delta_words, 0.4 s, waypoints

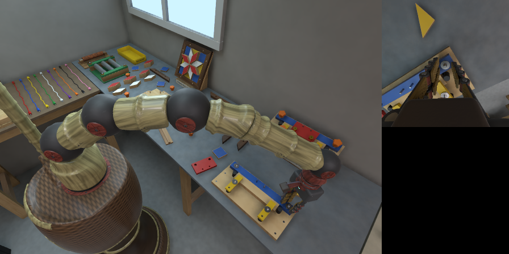R 373 760 330, 1 100 1, 22 0 -98, 30. Base. Camera 820, -1 71 70, 100 1 0

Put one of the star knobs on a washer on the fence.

R left 12 up 41 away 14 cw 1 open 12 B500500500
